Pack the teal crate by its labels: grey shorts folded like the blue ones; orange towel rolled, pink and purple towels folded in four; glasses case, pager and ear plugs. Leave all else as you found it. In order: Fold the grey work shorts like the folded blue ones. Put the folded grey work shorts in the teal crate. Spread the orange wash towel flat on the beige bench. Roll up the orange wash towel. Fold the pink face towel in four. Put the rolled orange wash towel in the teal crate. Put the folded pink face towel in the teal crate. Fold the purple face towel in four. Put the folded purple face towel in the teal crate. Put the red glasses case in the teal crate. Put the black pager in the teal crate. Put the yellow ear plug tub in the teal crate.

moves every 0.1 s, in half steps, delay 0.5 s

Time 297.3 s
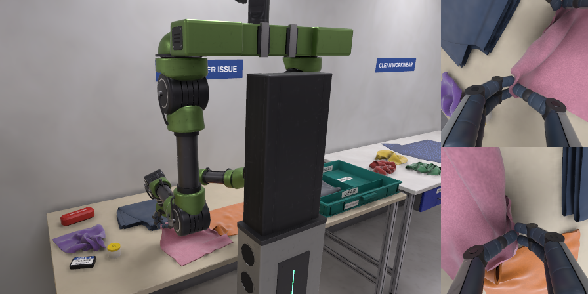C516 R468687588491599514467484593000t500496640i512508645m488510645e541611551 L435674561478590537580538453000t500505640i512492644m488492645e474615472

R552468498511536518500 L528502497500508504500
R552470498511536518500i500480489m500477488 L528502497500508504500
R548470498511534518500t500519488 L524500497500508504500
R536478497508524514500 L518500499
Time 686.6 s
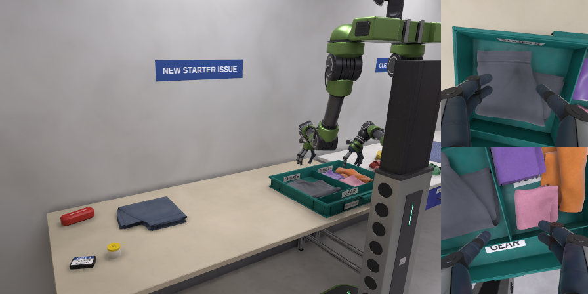C516 R690656709492599514593502537079t500451646i512547647m488547647e711599619 L624657723483598506584512552073t500545646i512455646m488455647e615596622

B502569500
B502570501
B502572501
B502573500
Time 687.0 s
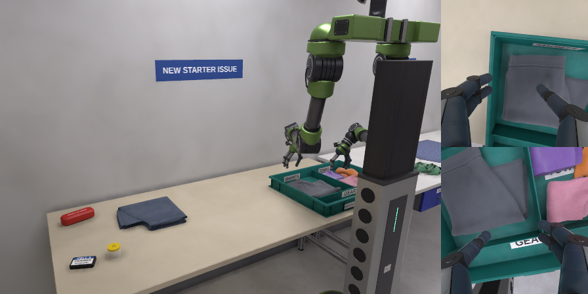C516 R669656697492599514593502537079t500451646i512547647m488547647e692599609 L602657711483598506584512552073t500545646i512455646m488455647e597596612

B502573500
B502573500
B502574500
B502574500
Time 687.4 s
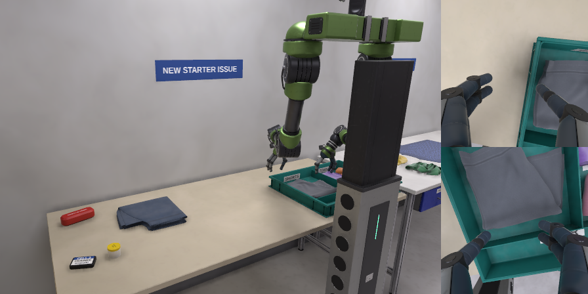C516 R639656680492599513593502537079t500451646i512547647m488547647e658599591 L572657694483598506584512552073t500545646i512455646m488455647e563596593

B502573501
B502573501
B502572500
B502571500
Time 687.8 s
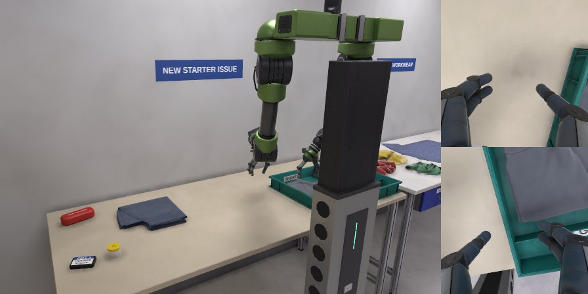C516 R610656664492599514593502537079t500451646i512547647m488547647e630599575 L543657678483598506584512552073t500545646i512455646m488455647e534596577

B502570500
B502569500
B502568500
B502566500
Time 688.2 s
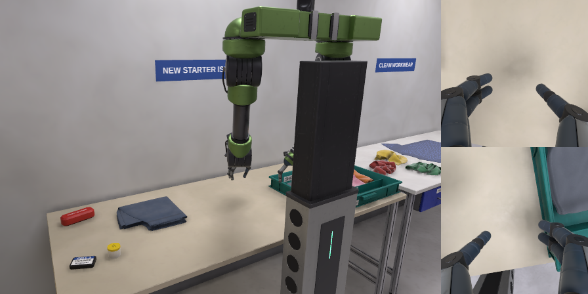C516 R585656650492599514593502537079t500451646i512547647m488547647e608599563 L518657664483598506584512552073t500545646i512455646m488455647e513596565

B502564500
B502562501
B502560501
B502557500
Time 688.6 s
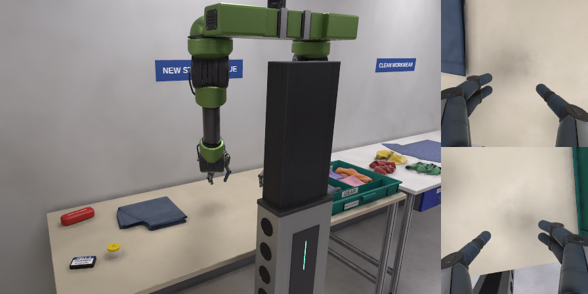C516 R557656635492599514593502537079t500451646i512547647m488547647e581599548 L491657649483598506584512552073t500545646i512455646m488455647e485596550

B502555500
B501552500
B501549500
B501546500
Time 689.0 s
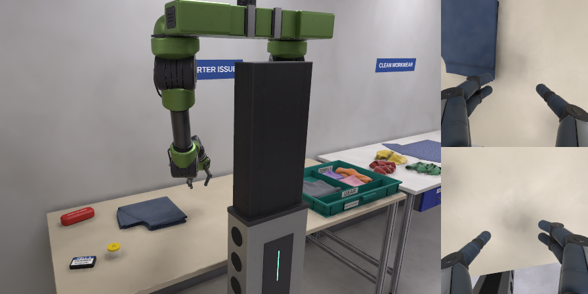C516 R532656621492599514593502537079t500451646i512547647m488547647e556599534 L465657635483598506584512553073t500545646i512455646m488455647e460596536

B502544500
B501540500
B501536500
B501533500
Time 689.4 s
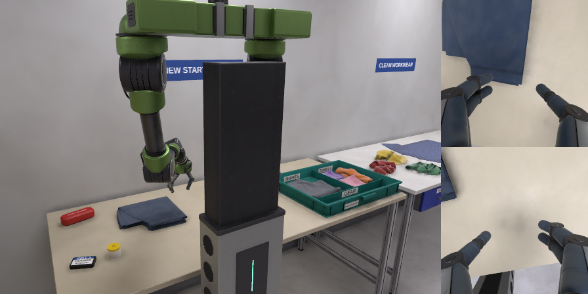C516 R508656608492599514593502537079t500451646i512547647m488547647e530599519 L442657622483598506584512553073t500545646i512455646m488455647e434596521

B501530500
B501526500
B501522500
B500518500
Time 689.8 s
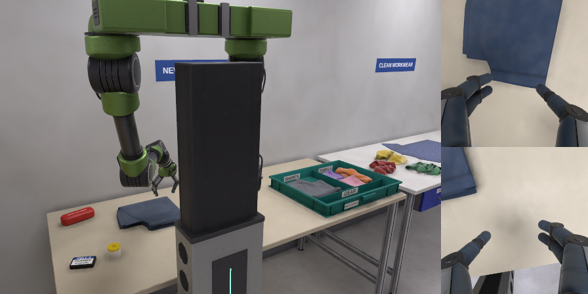C516 R493656600492599514593502537079t500451646i512547647m488547647e517599512 L427657613483598506584512553073t500545646i512455646m488455647e422596515

B500514500
B500511500
B500507500
hold
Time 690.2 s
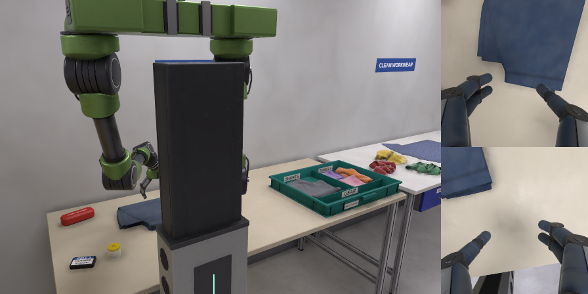C516 R481656593492599514593502537079t500451646i512547647m488547647e503599505 L414657606483598506584512553073t500545646i512455646m488455647e408596507

hold
hold
Lt500503500i500497500m500497500
Lt500517500i500484500m500484500
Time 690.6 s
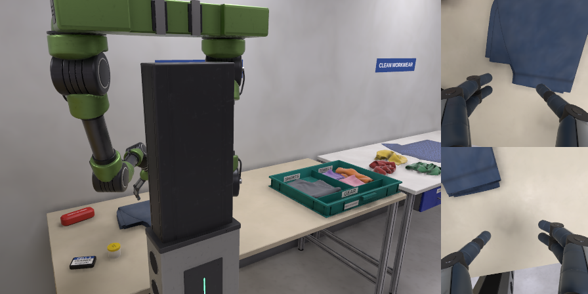C516 R476656590492599514593502537079t500451646i512547647m488547647e500599503 L409657603483598506584512553073t500545646i512455646m488455647e404596505

Lt500537494i500465495m500465495
Lt500546485i500452485m500452485
Lt500539482i500463485m500463485
Lt500524486i500475486m500475486
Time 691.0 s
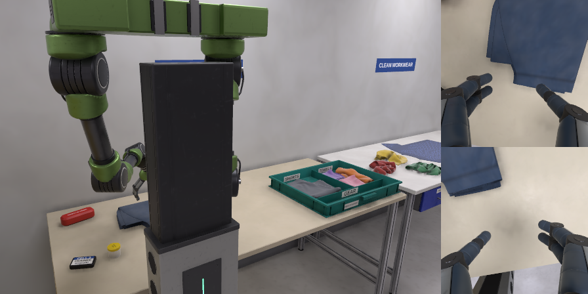C516 R476656590492599514593502537079t500451646i512547647m488547647e499599502 L409657603483598506584512553073t500545646i512455646m488455647e404596504

Lm500488492
Lt500504497
hold
R496500502502500500500t500498500i500502500m500502500 L484500497502500500500
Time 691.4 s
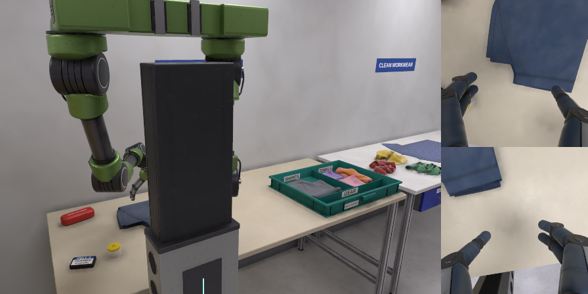C516 R476656590492599514593502537079t500451646i512547647m488547647e499599502 L409657603483598506584512553126t500586638i512415639m488415640e404596504

R488502510504500502500 L450502496508498500500
R479506517506500504500t500497500i500503500m500503500 L418504497512494500500
R473506523508498504500 L398504499514494500500
R471508525510498504500t500498500i500503500m500503500 L390506498516494501500
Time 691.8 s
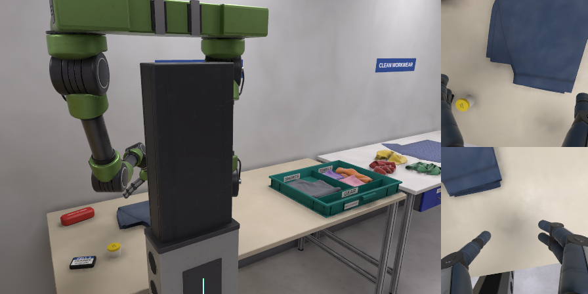C516 R476656590492599514593502537079t500451646i512547647m488547647e499599502 L409657603483598506584512553126t500603627i512398629m488398629e404596504

R471508525510498504500t500498500 L388506498516494503500
R471508525510498506500t500497500i500503500m500503500 L388506498516492503500
R473508525510500506500t500498500 L388506496516492503500
R473508525510500506500t500497500i500503500m500503500 L390506496516492503500
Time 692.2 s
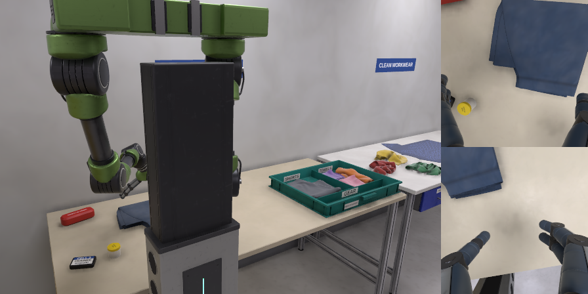C516 R474656591491598515593503537083t500449646i512549647m488549647e499599503 L403658603483598509584510554126t500603627i512398629m488398629e402596503

R473508525510500506500t500498500 L388506496516492503500
R471508525510498506500t500497500i500503500m500503500 L388506498516494503500
R471508525510498504500 L388506498516494503500
R471506527510498504500t500498500i500503500m500503500 L388506498516494503500
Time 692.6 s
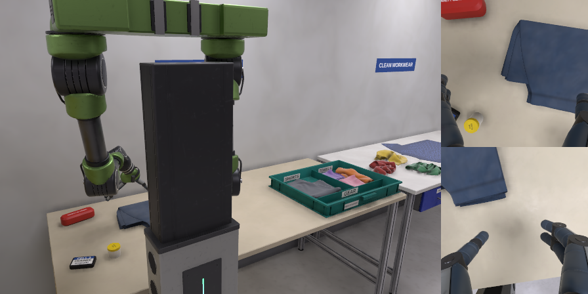C516 R469658596488597520592503539089t500446646i512552647m488552647e501600506 L383659604482597517581505558126t500603627i512398629m488398629e397597500

R473508527510498504500 L388504498518492503500
R473508525510498506500t500497500i500503500m500503500 L390504498518492503500
R473508525510500506500 L390506498516492503500
R473508525510500506500t500497500i500502500m500503500 L390506498516492501500
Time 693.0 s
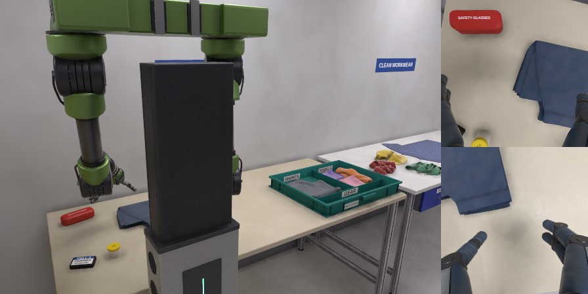C516 R465659600486596525592504539094t500444646i512555647m488555647e501600508 L367660604480595524579501561126t500603627i512398629m488398629e393597499

R473508527510498506500 L388506498516492501500
R477506523508498504500 L404504497514494502500
R486504514 L438502498
L470500497
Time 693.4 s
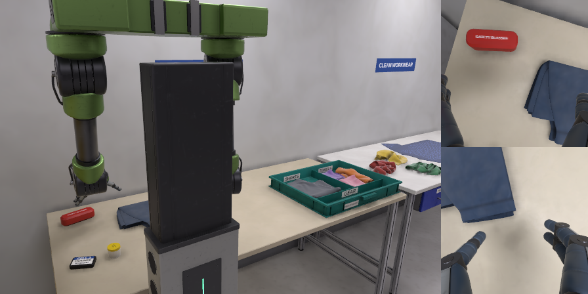C516 R460661605483594529592504540099t500442646i512558647m488557647e501601511 L349661605479592532577496564126t500603627i512398629m488398629e387596500

hold
R500498498
hold
hold
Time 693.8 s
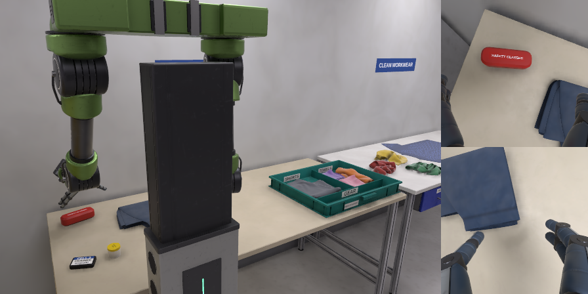C516 R456662610480592534591505541103t500439646i512559647m488560647e501601514 L331662605477589539574490566126t500603627i512398629m488398629e380593503

hold
L502498500
L502498500
hold
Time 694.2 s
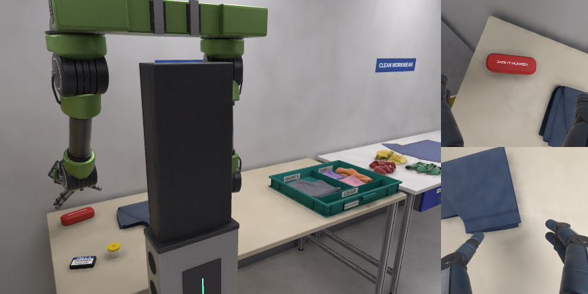C516 R455662610479591535591505541103t500439646i512559647m488560647e501601515 L327662605476588540574490567126t500603627i512398629m488398629e378592504

hold
R502498498
hold
Re500508500 L500496500e500508500
Re500514500 Le500516498
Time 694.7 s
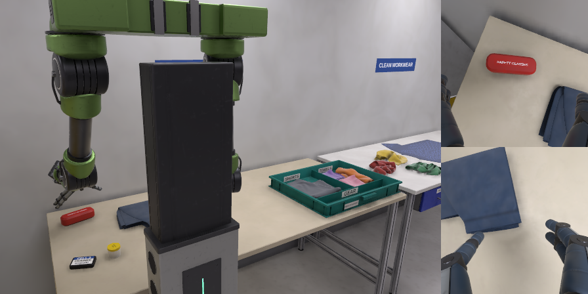C516 R454662611479591535591505541103t500439646i512559647m488560647e501601515 L327662605476588540574490567126t500603627i512398629m488398629e378592504

Re500522498 Le502524496
Re500526498 Le502528496
Re500530500 Le504534496
Re500536500 L502498498e504538494
Re500540500 Le504544494
Re500544500 Le504548494
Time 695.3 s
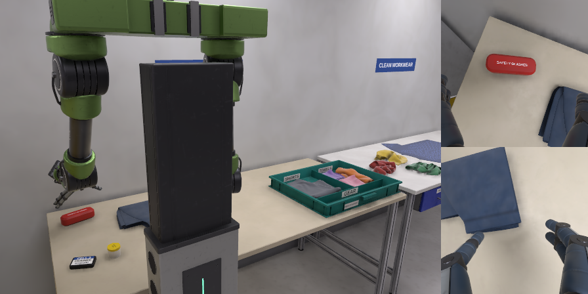C516 R455662611479591535591505541103t500439646i512559647m488560647e501603514 L327662605476588540574490567126t500603627i512398629m488398629e378594504

Re500548502 Le502552496
R502496498e500552502 Le502554496
Re500554504 Le500556498
Re498556506 Le500556498
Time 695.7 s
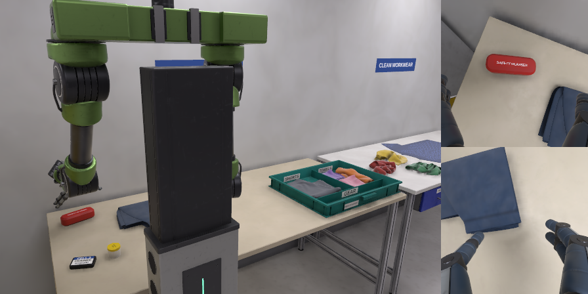C516 R455662610480591535591505541103t500439646i512559647m488560647e501608514 L327662605476588540574490567126t500603627i512398629m488398629e379600503

R500498500e498556508 Le500556500
Re498556510 Le498554502
Re498556510 Le498554502
Re498556512 Le496552504
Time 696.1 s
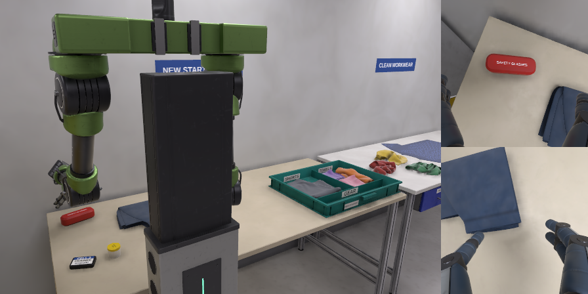C516 R455662610479591535591505541103t500439646i512559647m488560647e501617514 L327662605476588540574490567126t500603627i512398629m488398629e380609502

Re498556512 Le496552504
Re498556514 Le496552506
R502500498e495556516 Le494552506
Re495558518 Le494550508
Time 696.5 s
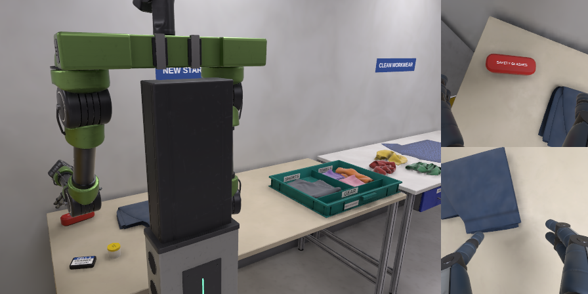C516 R455662611479591535591505541103t500439646i512559647m488560647e501623515 L327662605476588540574490567126t500603627i512398629m488398629e380615502

Re495558520 Le494550508
Re495558522 Le494550510
Re495558522 Le492550510
Re495552522 Le492544510
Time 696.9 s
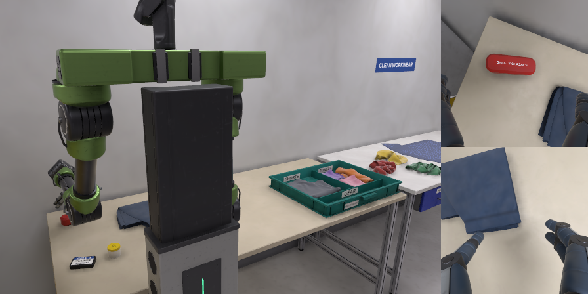C516 R455662611479591535591505541103t500439646i512559647m488560647e501632516 L327662605476588540574490567126t500603627i512398629m488398629e379624502

Re495542520 L502498498e494536508
Re495534516 Le494528508
Re498526512 L502500498e496522506
R500502498 Le496516506
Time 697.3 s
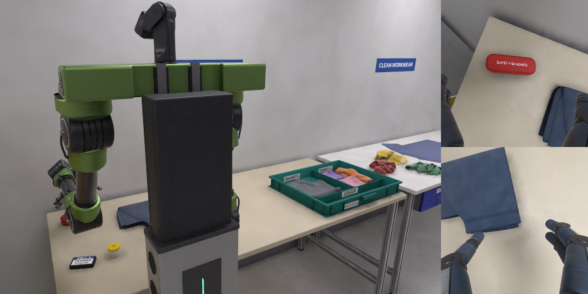C516 R455662611479591535591505541103t500439646i512559647m488560647e500644520 L327662605476588540574490567126t500603627i512398629m488398629e378634503

hold
hold
hold
hold
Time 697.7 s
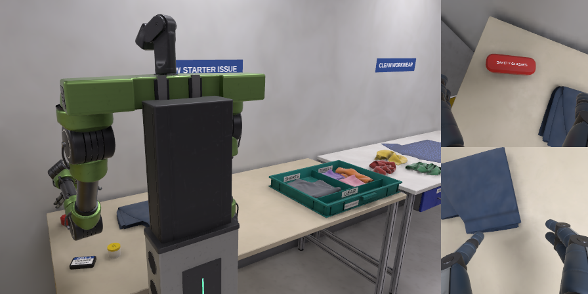C516 R455662611479591535591505541103t500439646i512559647m488560647e499649522 L327662605476588540574490567126t500603627i512398629m488398629e378639504

L492518510494500496500
L481536521486500494500
L473550531482498491500
L469556535478498491500
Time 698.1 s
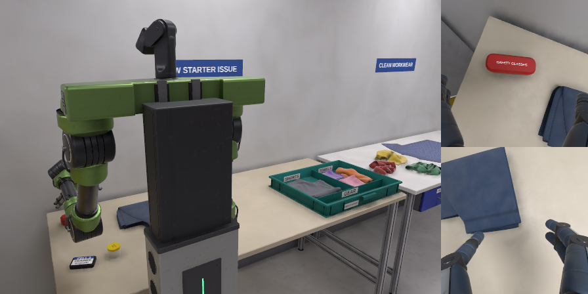C516 R455662611479591535591505541103t500439646i512559647m488560647e499651523 L327662605476588540574490567126t500603627i512398629m488398629e377641505

L469556535478498491500
L471556535478500491500
R502498498 L471556535478500493500
L473552533480500493500
L481536521484500495500
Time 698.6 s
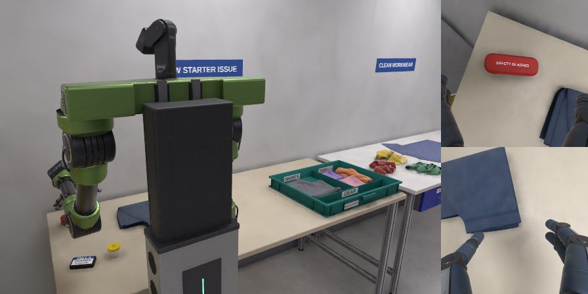C516 R455662610479591535591505541103t500439646i512559647m488560647e499652523 L325667608478591535573491567126t500603627i512398629m488398629e374638509

L490518510
hold
L500500498
hold
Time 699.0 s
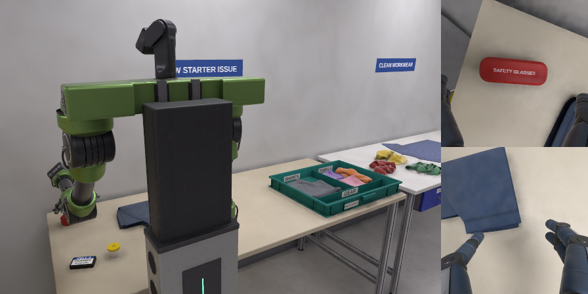C516 R455662611479591535591505541103t500439646i512559647m488560647e499652523 L320677614483596523573496569126t500603627i512398629m488398629e368630519

hold
hold
L500516500
L498532502
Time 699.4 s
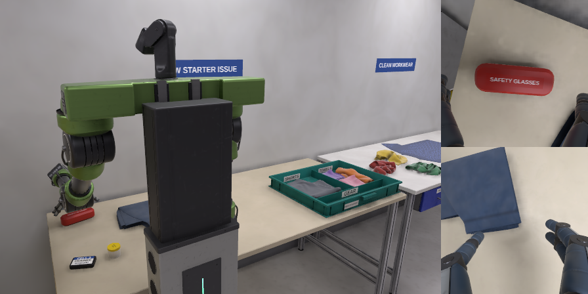C516 R455662611479591535591505541103t500439646i512559647m488560647e499652523 L318682617485597516573500569126t500603627i512398629m488398629e364623525

L498546504
L498550504
L498552504
L498550502
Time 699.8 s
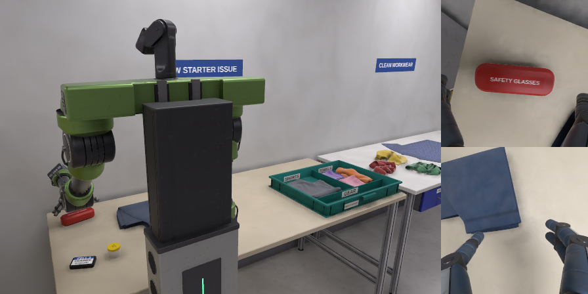C516 R455662611479591535591505541103t500439646i512559647m488560647e499652523 L318682617485597516573500569126t500603627i512398629m488398629e364623525

L498534502
hold
hold
Li500504503
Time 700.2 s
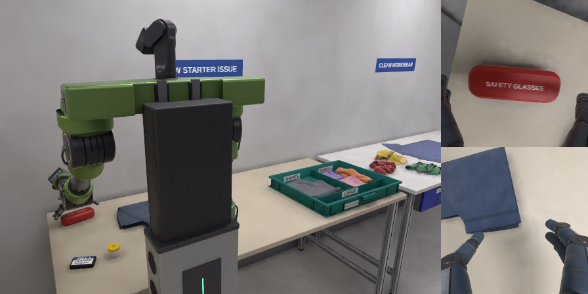C516 R455662611479591535591505541103t500439646i512559647m488560647e499652523 L317689618485598516573500569126t500603627i512398629m488398629e362620527

L502502496i500505503
Li500505503
Li500505502
Lt500495504i500501501m500505504
